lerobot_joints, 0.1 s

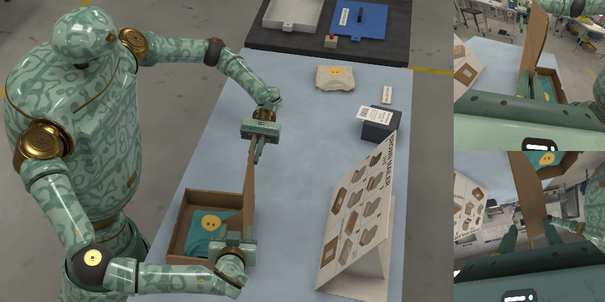R joints 70 42 -71 66 -63 95 58, 522 -154 233, -20 93 -31, -98 -22 -1, 51. L joints 61 52 -66 97 151 -55 118, 486 107 237, 6 -95 -31, -100 -6 0, 6. Torso joints 357. Base. Camera 829 -1092 1366, -25 71 -66, 95 32 -1
{"right_j1.pos": 70.4, "right_j2.pos": 41.6, "right_j3.pos": -70.6, "right_j4.pos": 65.8, "right_j5.pos": -63.4, "right_j6.pos": 94.6, "right_j7.pos": 58.2, "right_grip.pos": 46, "left_j1.pos": 61.1, "left_j2.pos": 52.2, "left_j3.pos": -66.5, "left_j4.pos": 97.0, "left_j5.pos": 151.3, "left_j6.pos": -55.2, "left_j7.pos": 118.1, "left_grip.pos": 5, "t1.pos": 357.0, "forward.pos": 0.0, "left.pos": 0.0, "turn_left.pos": 0.0}

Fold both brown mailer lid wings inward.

{"right_j1.pos": 70.0, "right_j2.pos": 41.3, "right_j3.pos": -70.3, "right_j4.pos": 67.3, "right_j5.pos": -63.2, "right_j6.pos": 92.6, "right_j7.pos": 59.9, "right_grip.pos": 46, "left_j1.pos": 61.1, "left_j2.pos": 52.2, "left_j3.pos": -66.5, "left_j4.pos": 96.9, "left_j5.pos": 151.4, "left_j6.pos": -55.3, "left_j7.pos": 118.0, "left_grip.pos": 3, "t1.pos": 356.9, "forward.pos": -0.2, "left.pos": 0.0, "turn_left.pos": 0.0}
